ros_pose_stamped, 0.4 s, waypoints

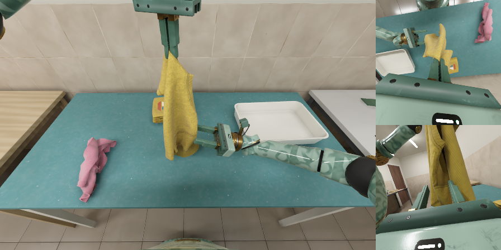R 429 -34 251, 0 95 31, 100 0 -1, 48. L 459 35 506, 0 -1 -100, 35 94 -1, 3. Base. Head 0 49. Camera 127 0 643, 66 0 -75, 0 -100 0
right_pose: {position: {x: 0.4294, y: -0.0335, z: 0.2512}, orientation: {x: -0.416, y: -0.413, z: -0.571, w: 0.575}}
right_gripper: {position: 0.0477}
left_pose: {position: {x: 0.4593, y: 0.0353, z: 0.5064}, orientation: {x: -0.176, y: -0.984, z: 0.003, w: 0.000}}
left_gripper: {position: 0.0025}
base: {forward: 0.0000, left: 0.0000, turn_left: 0.000}
head: {pan: -0.001, tilt: 0.851}

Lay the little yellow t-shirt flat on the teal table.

right_pose: {position: {x: 0.4294, y: -0.0187, z: 0.2571}, orientation: {x: -0.416, y: -0.414, z: -0.571, w: 0.574}}
left_pose: {position: {x: 0.4593, y: 0.0353, z: 0.5065}, orientation: {x: -0.177, y: -0.984, z: 0.003, w: 0.000}}
left_gripper: {position: 0.0007}
base: {forward: 0.0000, left: -0.0002, turn_left: 0.000}
head: {pan: -0.002, tilt: 0.851}
